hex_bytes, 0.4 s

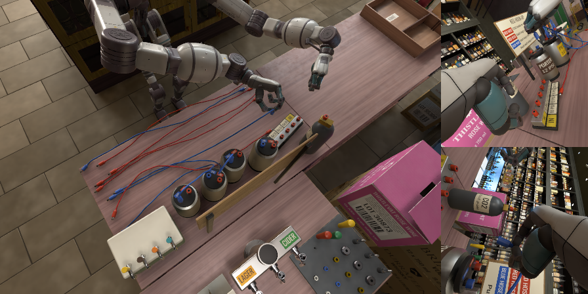R 266 881 557, 27 34 -90, 96 -17 23, 0, tips 24 47 133, 28 65 136, 9 56 79. L 491 990 760, -11 88 -45, 22 47 86, 10, tips 24 -36 133, 26 -80 135, 8 -54 93. Base. Camera 1184, 4 91 40, 100 -4 0

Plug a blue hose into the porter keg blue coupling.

6C67A09D466D606674FF380E8587D880E7B07CB800800800800800800800800800E98800800800800800800800800800800800800
